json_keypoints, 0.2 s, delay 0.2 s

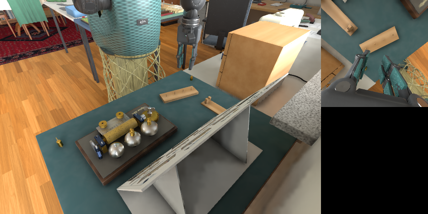R 530 48 139, 1 -2 -100, -75 -66 1, 36. Base. Camera 1069 -358 470, -67 35 -65, 47 88 -1
{"arm": {"points": [529.7, 50.0, 259.4, 551.1, 66.5, 139.2, 509.5, 29.6, 139.6]}, "base": [0.0, 0.0, 0.000]}

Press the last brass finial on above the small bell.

{"arm": {"points": [484.6, 122.6, 232.2, 504.4, 141.3, 112.1, 464.5, 102.7, 112.3]}}
